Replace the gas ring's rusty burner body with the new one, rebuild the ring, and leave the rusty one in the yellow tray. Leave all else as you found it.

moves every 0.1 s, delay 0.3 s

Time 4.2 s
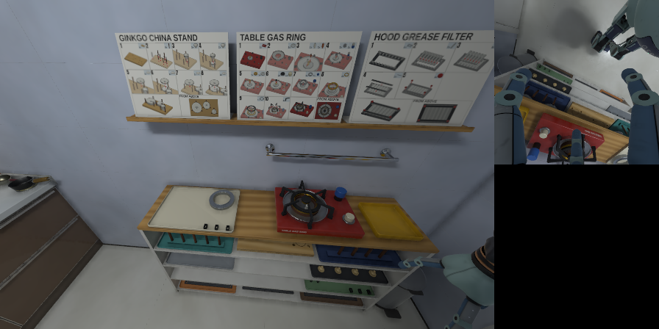C534 R619621284501600500401501513142t500418647i571541647m429541647e563513236 E507535

hold
B504500502
B514498508
B528497516
B542496523
B553495529
B559495532
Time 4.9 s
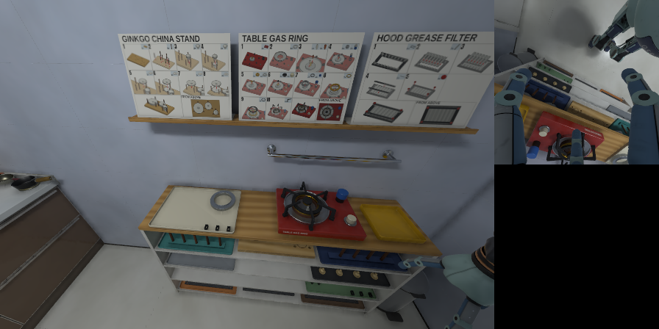C534 R619621284501600501401501513142t500418647i571541647m429541647e563513236 E507534

B561495534
B559495533
B554496531
B545496525
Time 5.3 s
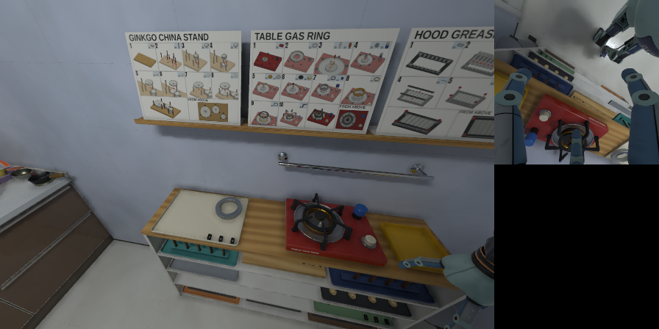C534 R619622284501600500401501513142t500418647i571541647m429541647e562513232 E507535

B534497519
B520498511
hold
hold
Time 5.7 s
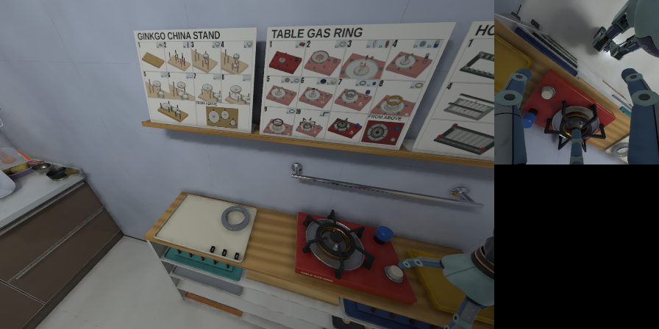C535 R619622283501600500401501513142t500418647i571541647m429541647e562513233 E507535

B500500500
E488504
E462514
E430525
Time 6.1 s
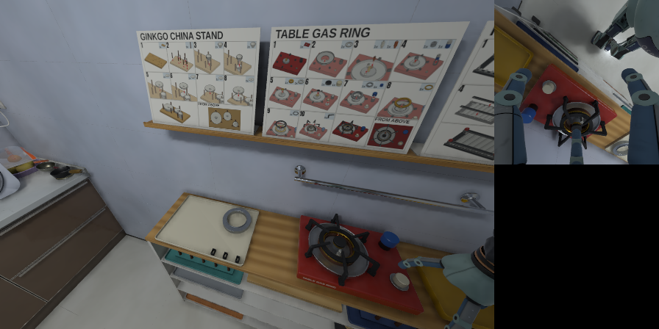C534 R619621284501600500401501513142t500418647i571541647m429541647e563513237 E507535

E407533
E402534
E419528
E450517
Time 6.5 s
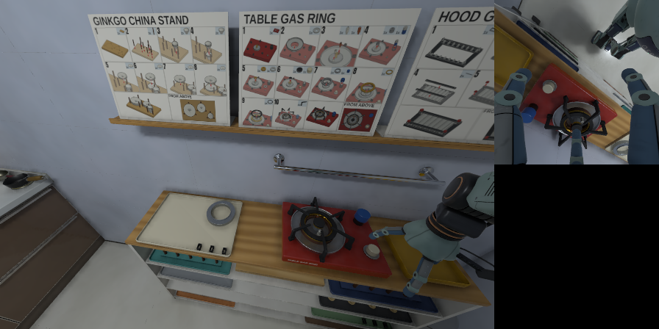C538 R607620304501600500400501495142t500418647i571541647m429541647e559511247 E497538

hold
hold
hold
hold
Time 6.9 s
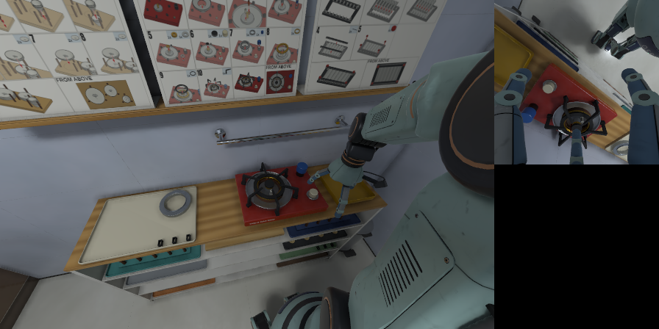C544 R576617334500600501407501463142t500418647i571541647m429541647e549508265 E478545

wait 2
R489504502500501500500t500508500i493496500m507496500
R477508504500503500500t500512500i490494500m510494500
R466511507500504500500t500511500i491495500m509495500
R458512508500504500500t500508499i491495499m509495499
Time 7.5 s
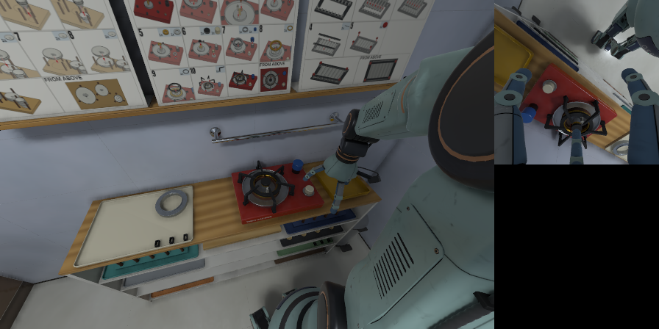C545 R574617335500600501408501462142t500418647i571541647m429541647e549508266 E477545

R455514509500505500500t500506500i491495500m509495500
R454515509500505501500t500505500i491495500m509495500
R455516509500505501500t500506500i490494500m510494500
R457518508500505501500t500507500i490494500m510494500
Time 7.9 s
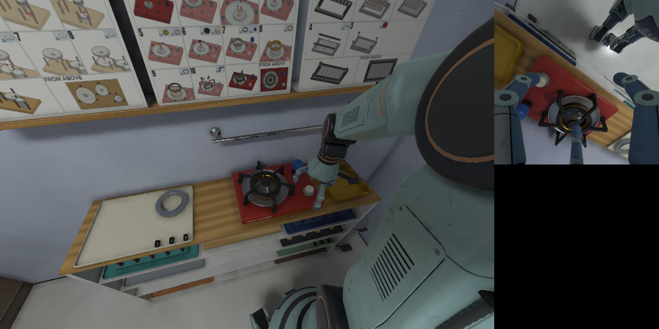C545 R561621338501600500406501467120t500432647i559534647m441534647e548509268 E477545

R461523508500504501500t500508500i490494500m510494500
R466527507500504501500t500508500i490494500m510494500
R479527504t500508500i490494500m510494500
R492523501t500508500i490494500m511494500
